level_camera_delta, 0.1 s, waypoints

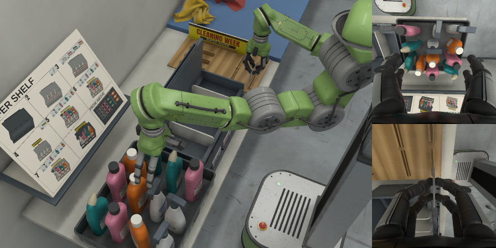R 282 1204 1214, -3 100 -6, 90 0 -44, 0, tips 18 -7 146, 18 7 146, -18 7 146, -18 -7 146. L -80 965 613, 0 100 0, -43 0 -90, 126, tips 18 74 147, 18 -74 147, -18 -74 147, -18 74 147. Base. Camera 1311, 0 79 61, 100 0 0

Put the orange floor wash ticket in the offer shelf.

R491502465497500501500t500514493i500479489m500477488r500522488 L500500500 B499500500
